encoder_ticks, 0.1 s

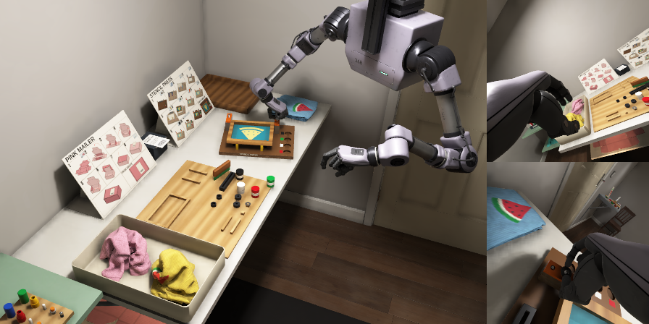R joints -35 51 75 74 -82 -158, 17 -580 83, -5 -5 -100, -74 67 0, 9, tips 15 28 109, 22 59 110, 5 45 64, -12 42 58, -28 39 52. L joints -9 30 136 64 -57 -25, 434 181 411, 35 -41 -84, -54 65 -54, 40, tips 15 -19 124, 23 -74 126, 5 -74 125, -11 -40 66, -27 -38 59. Torso joints 763. Base. Camera 1511 1119 1450, -49 -65 -59, -80 60 1
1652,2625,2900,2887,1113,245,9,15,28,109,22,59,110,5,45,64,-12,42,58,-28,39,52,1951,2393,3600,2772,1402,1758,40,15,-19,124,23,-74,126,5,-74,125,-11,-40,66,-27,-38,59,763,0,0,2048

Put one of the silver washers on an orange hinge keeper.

1670,2610,2881,2870,1107,236,0,16,33,107,22,55,108,5,45,64,-11,41,58,-27,39,53,1951,2394,3600,2772,1402,1759,40,15,-20,124,23,-74,126,5,-74,125,-12,-40,66,-27,-38,59,763,0,0,2048
